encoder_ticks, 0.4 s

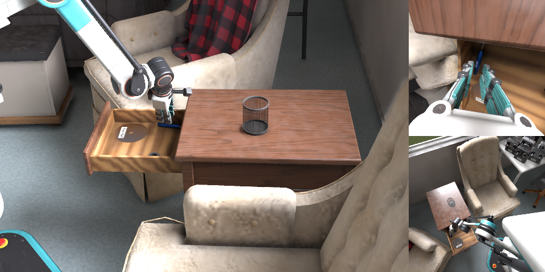R joints -81 75 152 24 78 -139, 50 741 555, -36 26 -90, 52 -74 -42, 23. Torso joints 11. Camera 1418 -158 1582, -65 51 -57, 64 77 -5
1129,2905,3782,2317,2937,468,23,11

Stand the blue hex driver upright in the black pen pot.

1115,2960,3768,2309,2942,475,23,11
